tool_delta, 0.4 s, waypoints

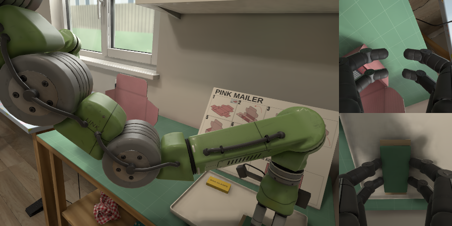R 254 383 336, 0 100 0, 59 0 81, 42, tips 19 -28 146, 18 29 146, -18 29 146, -18 -29 146. L -376 283 820, 3 99 10, -37 -8 93, 21, tips 19 19 131, 18 -18 130, -18 -19 130, -18 19 130. Base. Camera 417, 3 33 94, 100 -9 0

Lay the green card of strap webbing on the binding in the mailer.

R587508457500499463485t500513496i500481495m500481494r500519495 L501501500500500500501t500500500i500500500m500500500r500500500 B500500500
